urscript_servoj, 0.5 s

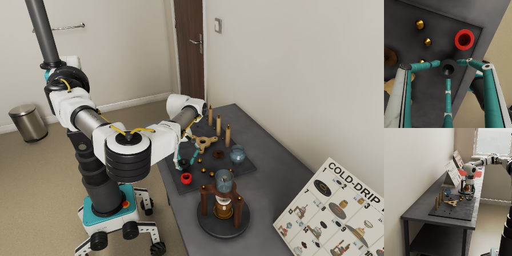R joints 90 70 -97 119 -98 81 64, 410 -270 803, 0 0 -100, -97 25 0, 49, tips 0 -29 199, 27 16 199, -28 17 199. Torso joints 288. Base. Camera 230 -982 1497, 25 78 -57, 94 -34 -5
servoj([1.5722, 1.2276, -1.6909, 2.0779, -1.7022, 1.4103, 1.1120])
rq_move(184)
set_thumb([0.000, -0.029, 0.199])
set_index([0.027, 0.016, 0.199])
set_middle([-0.028, 0.017, 0.199])
set_torso([0.288])
set_base([0.000, 0.000, 0.0000])

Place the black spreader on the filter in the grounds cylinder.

servoj([1.7264, 1.3372, -1.5445, 2.0203, -1.5230, 1.6478, 0.9323])
rq_move(205)
set_thumb([0.000, -0.010, 0.193])
set_index([0.001, 0.001, 0.191])
set_middle([-0.002, 0.001, 0.190])
set_base([0.000, 0.000, 0.0001])
